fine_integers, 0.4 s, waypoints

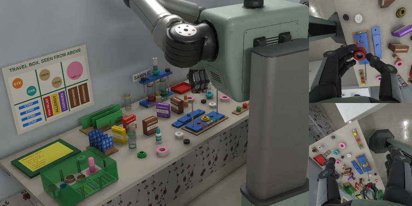R 443 -300 1209, 0 1 -100, -100 1 0, 126, tips 0 -75 145, 23 74 147, 0 74 147, -23 74 147. L 408 15 1101, -6 8 -99, 100 8 -6, 31, tips 0 23 145, 23 -18 145, 0 -25 147, -23 -18 145. Base. Camera -948 741 1759, 84 -33 -42, -39 -92 -6
44257,-30019,120945,-22052,22297,106,12610,0,-7531,14509,2303,7364,14674,0,7364,14674,-2303,7364,14674,40836,1468,110126,-20636,-22321,-274,3071,0,2292,14477,2303,-1767,14541,0,-2549,14680,-2303,-1785,14536,0,0,0

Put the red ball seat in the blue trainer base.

44283,-29976,120947,-22018,22233,114,12610,0,-7528,14510,2303,7360,14675,0,7360,14675,-2303,7360,14675,41382,240,99969,-20665,-22359,-269,1680,0,1802,14246,2303,-1732,14541,0,-1665,14462,-2303,-1832,14532,-12,-17,1
